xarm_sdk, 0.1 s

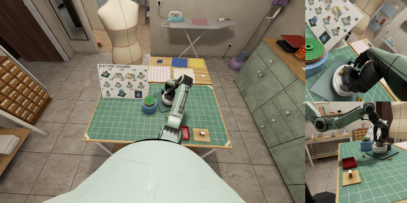R 734 -108 1000, -1 0 -100, 93 36 -1, 64, tips 20 15 149, 31 97 150, 8 98 150, -13 48 80. Camera 103 3 1750, 58 3 -81, 5 -100 0
arm.set_servo_cartesian([734.3, -107.5, 1000.1, -179.5, -0.1, 111.3])
arm.set_gripper_position(469)
arm.move_thumb(19.6, 14.8, 148.7)
arm.move_index(30.7, 97.4, 150.0)
arm.move_middle(8.4, 97.6, 149.9)
arm.move_ring(-13.4, 48.4, 79.6)

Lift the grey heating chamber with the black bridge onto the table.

arm.set_servo_cartesian([734.5, -107.6, 982.0, -179.6, 0.0, 111.3])
arm.set_gripper_position(472)
arm.move_thumb(19.8, 15.0, 148.7)
arm.move_index(30.7, 98.1, 149.9)
arm.move_middle(8.4, 97.7, 149.8)
arm.move_ring(-13.4, 47.6, 79.7)
